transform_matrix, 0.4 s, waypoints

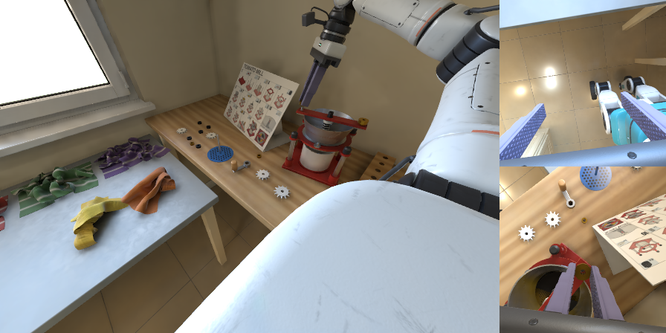R 391 -595 245, 15 14 -98, 68 -73 0, 25. L 257 270 308, 0 0 -100, 0 -100 0, 128. Base. Head -46 43. Camera 128 -60 467, 51 -52 -68, -72 -70 0
right matrix: 0.715 0.682 0.153 0.391 0.667 -0.731 0.143 -0.595 0.210 0.000 -0.978 0.245; gripper: 0.025
left matrix: 1.000 0.000 0.000 0.257 0.000 -1.000 0.000 0.270 0.000 0.000 -1.000 0.308; gripper: 0.128
base: 0.000 0.000 0.000
head: -0.798 0.750

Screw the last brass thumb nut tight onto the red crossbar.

right matrix: 0.715 0.682 0.152 0.390 0.667 -0.731 0.142 -0.594 0.208 0.000 -0.978 0.234; gripper: 0.000
head: -0.797 0.750
